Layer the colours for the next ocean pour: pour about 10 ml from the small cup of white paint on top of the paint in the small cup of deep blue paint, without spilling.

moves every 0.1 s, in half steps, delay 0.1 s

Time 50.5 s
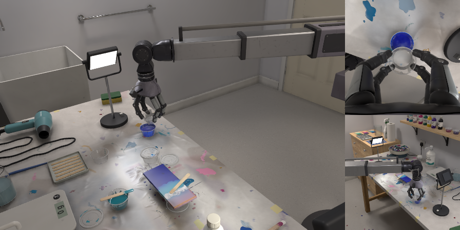C529 R471627486500600500414500551042t518471647i518529647m482526646r482474646e496566486

hold
hold
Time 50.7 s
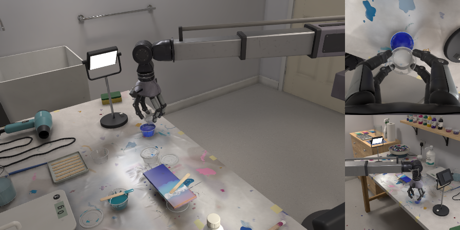C529 R471627486500600500414500551042t518471647i518529647m482526646r482474646e496566486

hold
hold
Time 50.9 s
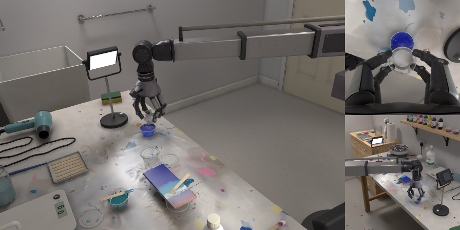C529 R471627486500600500414500551042t518471647i518529647m482526646r482474646e496566486

hold
hold
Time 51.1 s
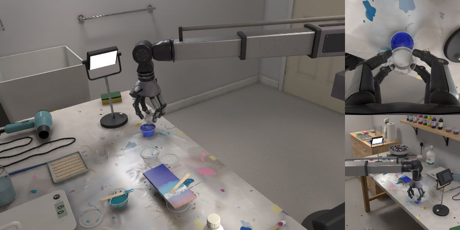C529 R471627486500600500414500551042t518471647i518529647m482526646r482474646e496566486

hold
hold
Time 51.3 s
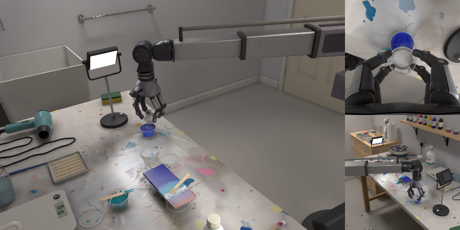C529 R471627486500600500414500551042t518471647i518529647m482526646r482474646e496566486

hold
hold
